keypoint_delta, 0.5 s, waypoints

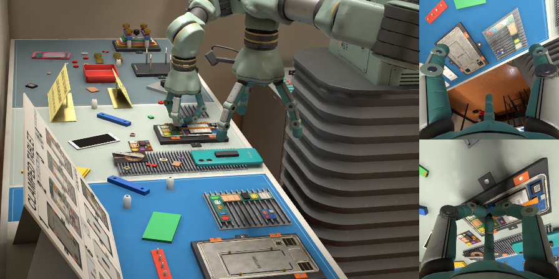R -35 670 1674, 0 100 0, 69 0 -72, 11, tips 0 -12 133, 12 7 133, -13 8 132. L 109 475 1203, 0 100 0, -22 0 97, 142, tips 0 82 147, 71 -41 147, -71 -41 147. Base. Camera 696, 2 39 92, 100 -6 0

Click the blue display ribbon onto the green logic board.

R499504500509500493495500507t500504499i495497499m505497499 L500500499500501500500500500 B501500500
